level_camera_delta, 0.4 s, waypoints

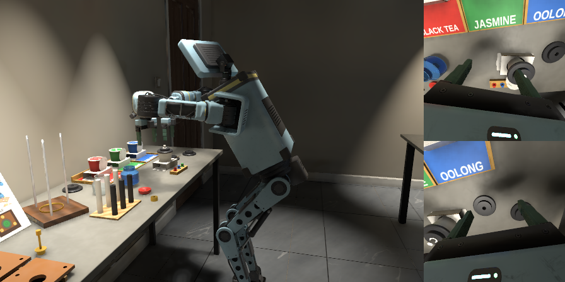R -269 407 1987, 0 100 0, 29 0 96, 98. L -347 374 1716, 0 100 0, 59 0 81, 94. Base. Camera 533, 0 21 98, 100 1 0

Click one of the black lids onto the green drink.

R521501511500500500474 L523502501500497500460
